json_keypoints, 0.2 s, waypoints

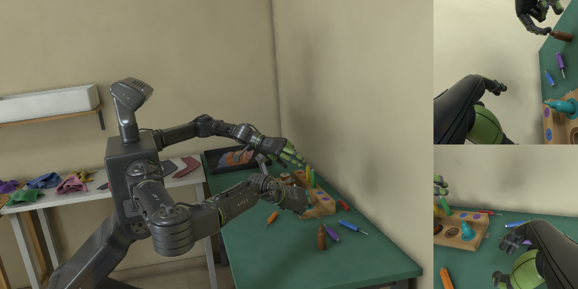R 472 -284 122, 13 62 -77, 98 -20 0, 35, tips 15 22 124, 24 72 126, 6 71 125, -10 40 66, -22 39 60. L 574 -92 179, 68 -18 -72, -15 92 -37, 96, tips 15 12 123, 24 -104 125, 6 -106 125, -10 -40 66, -21 -39 60. Base. Camera 55 -1254 663, 20 94 -29, 96 -24 -12
{"right": {"points": [457.3, -358.6, 214.6, 445.6, -278.5, 122.0, 499.1, -289.4, 121.9], "thumb": [14.9, 21.8, 124.1], "index": [23.9, 71.5, 125.7], "middle": [6.1, 71.2, 125.2], "ring": [-10.0, 40.5, 66.0], "little": [-21.6, 39.3, 59.5]}, "left": {"points": [492.6, -70.4, 264.8, 564.8, -38.6, 157.4, 582.3, -145.0, 200.3], "thumb": [14.8, 12.1, 123.0], "index": [23.8, -104.4, 124.8], "middle": [6.1, -106.0, 125.5], "ring": [-9.7, -40.0, 65.9], "little": [-21.4, -38.8, 59.7]}, "base": [0.0, 0.0, 0.000]}

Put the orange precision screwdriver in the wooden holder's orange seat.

{"right": {"points": [457.1, -357.8, 214.4, 444.8, -277.7, 121.6, 499.6, -288.9, 121.5], "thumb": [14.8, 21.8, 124.0], "index": [24.0, 72.2, 125.7], "middle": [6.0, 71.8, 125.2], "little": [-20.9, 39.3, 58.9]}, "left": {"points": [491.9, -71.8, 264.1, 564.1, -49.0, 159.5, 579.7, -136.0, 194.4], "thumb": [14.8, -4.6, 124.9], "index": [23.8, -92.4, 125.4], "middle": [6.1, -93.8, 125.4], "ring": [-9.8, -39.9, 65.9], "little": [-21.3, -39.2, 59.9]}, "base": [-0.2, -0.1, 0.000]}
